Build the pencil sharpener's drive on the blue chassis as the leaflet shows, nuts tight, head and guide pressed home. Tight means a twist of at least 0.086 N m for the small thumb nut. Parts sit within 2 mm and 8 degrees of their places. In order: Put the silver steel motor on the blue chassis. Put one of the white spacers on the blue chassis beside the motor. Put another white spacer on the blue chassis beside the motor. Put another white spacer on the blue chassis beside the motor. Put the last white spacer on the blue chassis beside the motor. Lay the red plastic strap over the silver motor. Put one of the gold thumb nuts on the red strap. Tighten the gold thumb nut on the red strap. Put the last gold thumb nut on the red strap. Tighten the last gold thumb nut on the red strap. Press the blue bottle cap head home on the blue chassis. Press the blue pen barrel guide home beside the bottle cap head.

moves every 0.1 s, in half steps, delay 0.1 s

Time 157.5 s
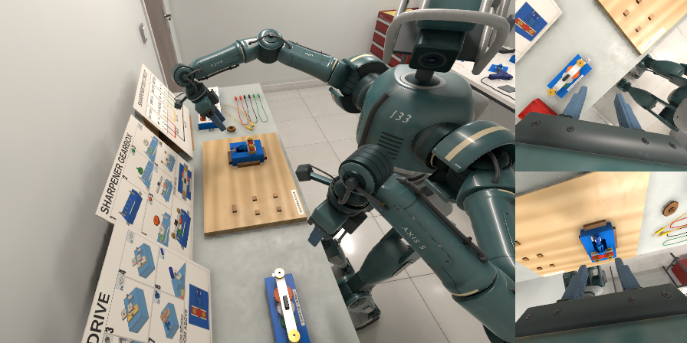C541 R463631462545589507486500599050e505576491 L528623338484597517574500567050e587606285

R500500500500500500500
hold
hold
hold
hold
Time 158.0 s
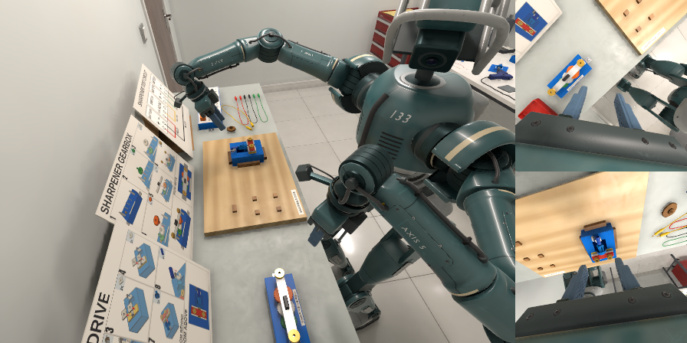C541 R463631462545589507486500599050e505575491 L528623338484597517574500567050e587606285

hold
hold
hold
hold
hold
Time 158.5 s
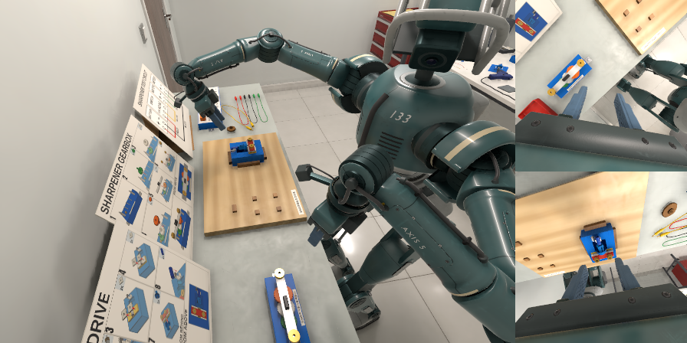C541 R463631462545589507486500599050e505575491 L528623338484597517574500567050e587606285

done
